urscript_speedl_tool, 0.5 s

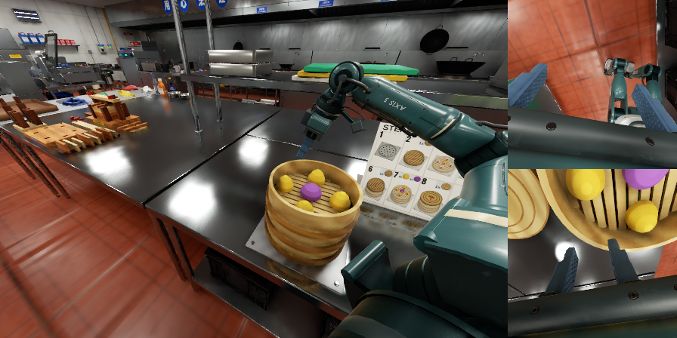R 147 246 459, -27 95 14, -48 -1 -88, 40. L -523 75 -11, 0 100 0, 85 0 53, 110. Base. Head -32 34. Camera 1284, 0 56 83, 100 0 0

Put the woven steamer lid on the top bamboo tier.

speedl(in_tool([0.064, -0.217, 0.053, 0.01, -0.10, 0.01]), a=5) # right
rq_move(162) # right
speedl(in_tool([0.000, 0.000, 0.000, 0.00, 0.00, 0.00]), a=5) # left
rq_move(0) # left
set_base([0.000, 0.000, 0.000])
set_head([0.00, 0.00])
